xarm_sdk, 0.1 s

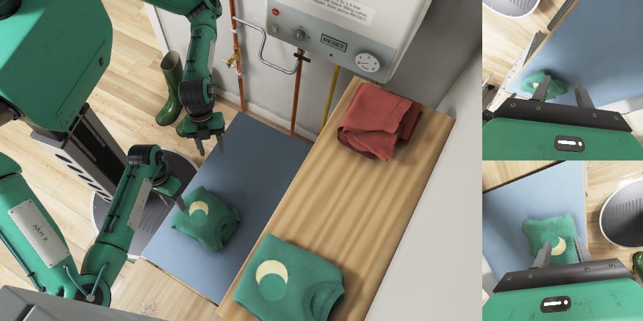R 377 -130 997, 29 -20 -94, -94 12 -31, 47. L 416 59 1023, 26 -31 -91, 89 44 10, 50. Base. Camera 760 -375 2142, -20 35 -91, 92 38 -6
right.set_servo_cartesian([376.9, -129.7, 997.4, -161.4, -8.9, -99.9])
right.set_gripper_position(361)
left.set_servo_cartesian([415.5, 59.0, 1023.2, 173.6, 23.3, 113.8])
left.set_gripper_position(384)
base.move(0.0, 0.0, 0.0)

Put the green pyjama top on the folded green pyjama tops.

right.set_servo_cartesian([376.8, -133.5, 995.4, -162.6, -10.1, -99.4])
left.set_servo_cartesian([410.4, 38.9, 1017.3, 173.5, 24.0, 104.4])
